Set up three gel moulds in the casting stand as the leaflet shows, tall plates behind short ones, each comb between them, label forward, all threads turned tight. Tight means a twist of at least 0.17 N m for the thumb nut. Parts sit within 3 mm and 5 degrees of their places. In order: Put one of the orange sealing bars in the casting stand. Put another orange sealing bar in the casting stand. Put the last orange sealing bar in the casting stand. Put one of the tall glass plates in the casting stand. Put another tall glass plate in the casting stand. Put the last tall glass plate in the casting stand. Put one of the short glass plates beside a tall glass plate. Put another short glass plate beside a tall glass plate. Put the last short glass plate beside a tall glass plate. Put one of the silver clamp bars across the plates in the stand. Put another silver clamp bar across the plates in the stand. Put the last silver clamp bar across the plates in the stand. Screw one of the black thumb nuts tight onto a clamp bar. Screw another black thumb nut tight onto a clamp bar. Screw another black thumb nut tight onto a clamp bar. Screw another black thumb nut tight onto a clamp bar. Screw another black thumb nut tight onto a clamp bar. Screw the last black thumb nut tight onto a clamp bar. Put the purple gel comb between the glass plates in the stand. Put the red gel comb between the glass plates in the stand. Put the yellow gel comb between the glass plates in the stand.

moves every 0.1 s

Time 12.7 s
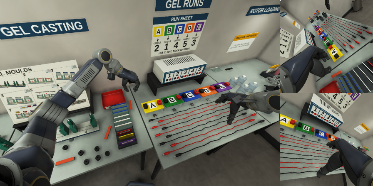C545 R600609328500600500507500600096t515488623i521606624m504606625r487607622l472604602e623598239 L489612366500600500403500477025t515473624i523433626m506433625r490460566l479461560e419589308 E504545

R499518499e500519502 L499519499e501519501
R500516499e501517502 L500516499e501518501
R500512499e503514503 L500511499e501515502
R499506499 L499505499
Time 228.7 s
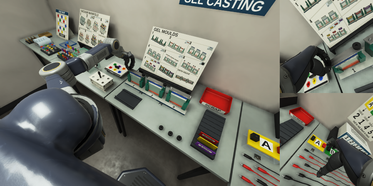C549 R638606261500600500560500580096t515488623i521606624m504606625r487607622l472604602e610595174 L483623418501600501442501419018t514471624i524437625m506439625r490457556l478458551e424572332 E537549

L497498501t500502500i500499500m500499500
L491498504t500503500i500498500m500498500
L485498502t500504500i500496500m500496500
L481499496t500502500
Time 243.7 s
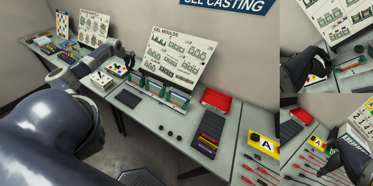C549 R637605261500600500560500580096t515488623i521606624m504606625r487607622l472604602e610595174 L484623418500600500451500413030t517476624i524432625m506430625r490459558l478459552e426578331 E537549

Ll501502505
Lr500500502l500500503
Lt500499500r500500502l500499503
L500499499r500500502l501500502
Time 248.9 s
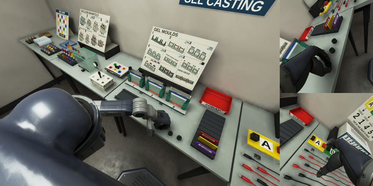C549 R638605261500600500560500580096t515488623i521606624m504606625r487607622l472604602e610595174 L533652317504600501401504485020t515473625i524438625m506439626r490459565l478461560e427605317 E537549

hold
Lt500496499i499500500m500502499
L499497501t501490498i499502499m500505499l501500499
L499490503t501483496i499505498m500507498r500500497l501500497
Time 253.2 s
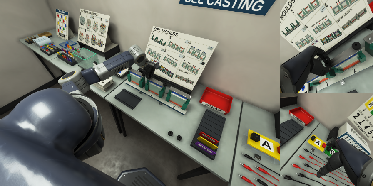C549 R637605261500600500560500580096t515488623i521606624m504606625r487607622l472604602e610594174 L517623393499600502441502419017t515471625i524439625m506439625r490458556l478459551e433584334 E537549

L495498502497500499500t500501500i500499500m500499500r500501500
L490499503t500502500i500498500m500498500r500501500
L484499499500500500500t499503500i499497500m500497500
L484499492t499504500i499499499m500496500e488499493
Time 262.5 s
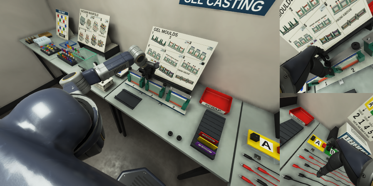C549 R637605261500600500560500580096t515488623i521606624m504606625r487607622l472604602e610595174 L517624393500600500441500419030t515476624i524431625m506431625r490460566l478460559e434585334 E537549

hold
hold
hold
L500500499500490500500
L500500500500482500500t500496500i500504500m500504500
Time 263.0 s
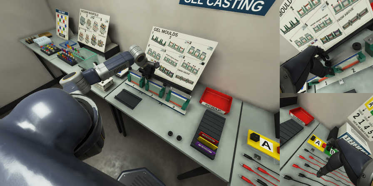C549 R637605261500600500560500580096t515488623i521606624m504606625r487607622l472604602e610595174 L517624393500600500446500416030t515476624i524431625m506431625r490460566l478460559e435585334 E537549

L500499500500487500500t500495500m500505500
L500499499500496500500i500504500m500505500
L500499499500501500500t500499500i500505500m500505500
L499500500500503500500t500501500m500505500
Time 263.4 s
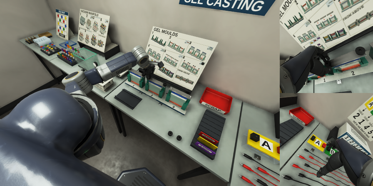C549 R637605261500600500560500580096t515488623i521606624m504606625r487607622l472604602e610595174 L517624394500600500456500410021t515473624i524436625m506437625r490460566l478460559e436586335 E537549

L499499500500503500500i500505500m500502500
L499499499500503500500i500505500m500499500
L499500499500506500500t500493499i499502499m500503499
L499500499500508500500t501481495i498507497m500509496r500500498l501500499e497499499
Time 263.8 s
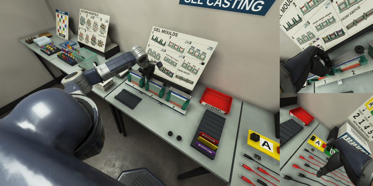C549 R637606261500600500560500580096t515488623i521606624m504606625r487607622l472604602e610595174 L517624394500600500450500413020t515473624i524439626m506438625r490460566l478460559e435586335 E537549

L499500499500510500500t503471489i497513494m499514493r500500497l501500497
L500499499500511500500t502476492i498512496m499511495
L500499499500510500500t501476491i498513495m500511495r500500497l500500498
L500499499500509499500t500473490i498515495m500512495r500500497l500500498
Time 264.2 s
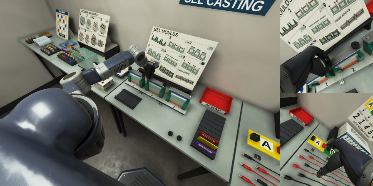C549 R637605261500600500560500580096t515488623i521606624m504606625r487607622l472604602e610595174 L517624394500600500437500422016t517471624i523439625m505440624r490460562l479460556e434585334 E537549

L500499499500507499500t500470488i498516494m500513494l500500498
L500499499500506500500t499470488r500500497l500499498
Ll500499498
L500499499t498471488m500514494r499499497l500499498
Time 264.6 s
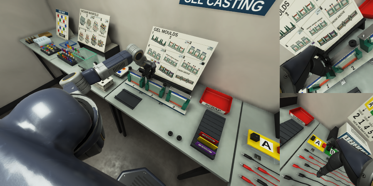C549 R637605261500600500560500580096t515488623i521606624m504606625r487607622l472604602e610595174 L517624394500600500431500427015t518470624i524440625m505440625r491460559l479459553e434586334 E537549

hold
hold
L500499499500503500500t497471488r500499499l500499499e500497501
L500499499500505500500e500497501
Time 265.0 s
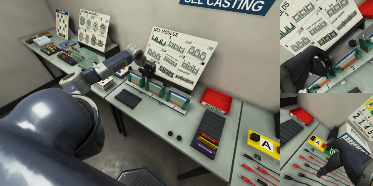C549 R637605261500600500560500580096t515488623i521606624m504606625r487607622l472604602e610595174 L517624394500600500430500429015t518470624i524440625m505440625r490459557l478459552e434585334 E537549

L500499499500506500500e501499501
L499499499500506500500t496471488m501514493r500498499l500500499
L500499499500506500500
L499499499500505500500
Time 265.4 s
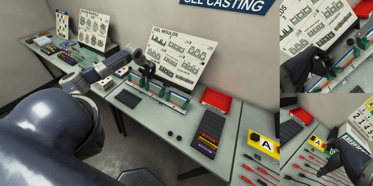C549 R637605261500600500560500580096t515488623i521606624m504606625r487607622l472604602e610595174 L517624394500600500424500435015t518470624i524440625m506440625r490457556l478458551e434585334 E537549

L499499499500505500500
L499499499500506500500
L499499499500506500500t495470488i498513495
L500499499500506500500
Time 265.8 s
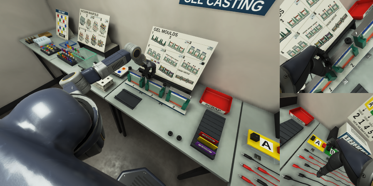C549 R637605261500600500560500580096t515488623i521606624m504606625r487607622l472604602e610595174 L517624394500600500420500440015t518470624i524440625m506440625r490457556l478458551e434586334 E537549

L500499499500506500500
L500499499500506500500
L499499499500506500500t494470487
L499499499500506500500
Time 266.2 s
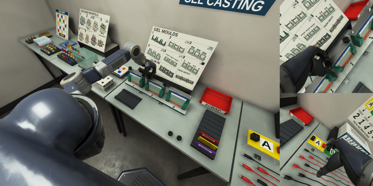C549 R637605261500600500560500580096t515488623i521606624m504606625r487607622l472604602e610595174 L517624394500600500415500448015t518470624i525441625m506440625r490457556l478458551e435586334 E537549

L500499499500505500500
L500499499500505500500
L500499499500506499500
L500499499500506500500
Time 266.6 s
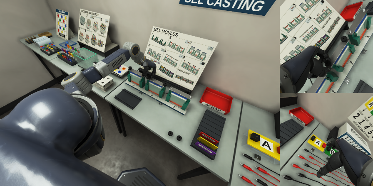C549 R637605261500600500560500580096t515488623i521606624m504606625r487607622l472604602e610595174 L517624394500600500411500454015t513470624i525440625m507440625r490457556l478458551e435586334 E537549

L500499498500504500500
Lt500471488
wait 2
Lt500485496i498507498m499507497
Lt499500500i500501500m500501500
Lt500501500i500499500m500499500
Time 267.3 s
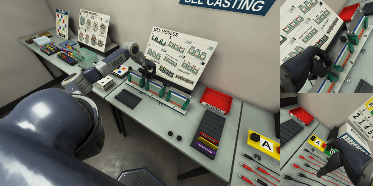C549 R637605261500600500560500580096t515488623i521606624m504606625r487607622l472604602e610595174 L517624394500600500410500457016t513471624i525440625m506440625r490457556l478458551e435586334 E537549

Lt500502500i500497500m501497500
Lt500503500i500496500m500496500
Lt500506500i500491500m500491500r500501502l500501501
Lt501506500m500492500r500504504l501503503
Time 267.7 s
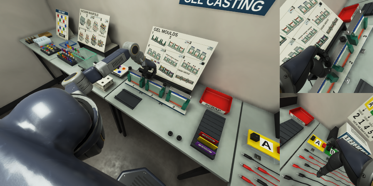C549 R637605261500600500560500580096t515488623i521606624m504606625r487607622l472604602e610595174 L517623393500600500409500458027t513476624i525434625m506434625r490457556l478458551e436586335 E537549

L499499500t501503500i499495500r500501505l500501504
Lt501500500i499498500r500501503l501501503
Lt501499500r500499504l501500505
hold
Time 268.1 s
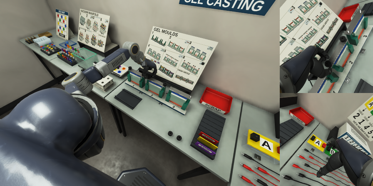C549 R637605261500600500560500580096t515488623i521606624m504606625r487607622l472604602e610595174 L517623394500600500409500458034t514478624i524429625m507428625r490459561l479461556e436586335 E537549

Lr500500503l500500504
L500498499r500500502l500500502
Le500495502
L500494499r500501501
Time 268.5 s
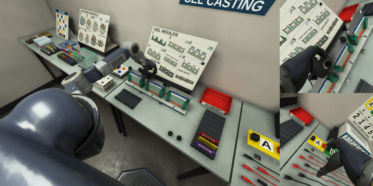C549 R637605261500600500560500580096t515488623i521606624m504606625r487607622l472604602e610595174 L518623393500600500409500458034t515478624i524429625m507428625r490459565l478461559e435585335 E537549

L499487499
L503485493500499500500r500501501
L509489482500497500500
L514495469500495500500
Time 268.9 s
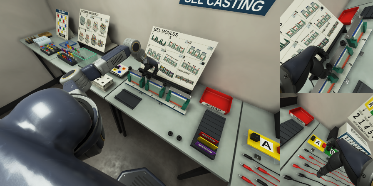C549 R637605261500600500560500580096t515488623i521606624m504606625r487607622l472604602e610594174 L520618390500600500410500456034t515478624i524429625m507428625r490460566l479461560e435583335 E537549

L519500456500494499500e494502496
L520505447500492499500
L518510444500491500500
L515515444501490500500
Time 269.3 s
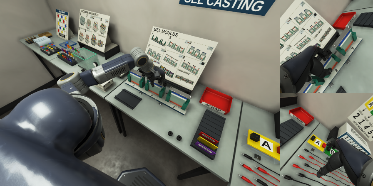C549 R637605261500600500560500580096t515488623i521606624m504606625r487607622l472604602e610595174 L528620369501600501416501446034t515478624i524429625m507428625r490460566l479461560e432586333 E537549

L512520444501489499500
L511521444500489498500
L511521444500489499500e516522497
L512520444500489500500e524522500
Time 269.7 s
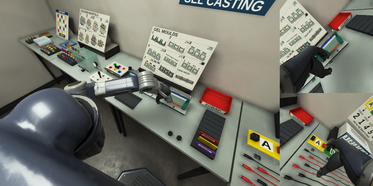C549 R637605261500600500560500580096t515488623i521606624m504606625r487607622l472604602e610595174 L534630344502600502426503433034t515478624i524429625m507428625r490460566l479461560e436596331 E537549

L513519444501490499500e532525499
L514518444501490499500e539526499
L514517445500491499500
L513514452500493500500
